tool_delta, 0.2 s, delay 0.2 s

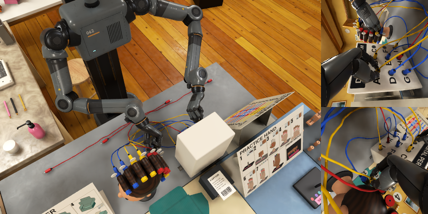R -51 1049 419, 0 45 -89, 86 45 23, 0, tips 11 35 123, 24 54 125, 6 45 63, -14 43 56. L 180 1016 568, 44 67 -59, 66 20 72, 0, tips 17 -36 123, 24 -58 125, 6 -45 64, -14 -43 56. Camera 1196, -1 84 54, 100 1 0

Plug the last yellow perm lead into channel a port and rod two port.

R501500500500500500500t506511497i499488495m500500500r500499501 L500501502500500500500t505479492i498522490m500500500r500500500
